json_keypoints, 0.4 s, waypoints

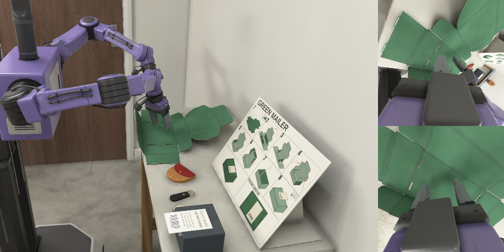R 530 35 914, 22 13 -97, 66 -75 5, 62. L 534 157 979, 31 -47 -83, 43 -71 56, 0. Base. Camera 383 -1321 1606, 17 87 -46, 98 -17 6
{"right": {"points": [503.9, 19.4, 1030.4, 503.1, 65.4, 912.2, 557.2, 3.7, 916.4]}, "left": {"points": [496.2, 212.5, 1078.2, 538.3, 149.5, 984.5, 529.7, 163.7, 973.3]}, "base": [0.0, 0.0, 0.000]}

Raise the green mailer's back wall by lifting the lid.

{"right": {"points": [470.6, 23.7, 1021.4, 504.3, 76.5, 909.9, 534.9, -6.0, 914.9]}, "left": {"points": [610.4, 277.7, 1022.6, 657.8, 186.8, 959.4, 652.1, 197.3, 943.2]}}
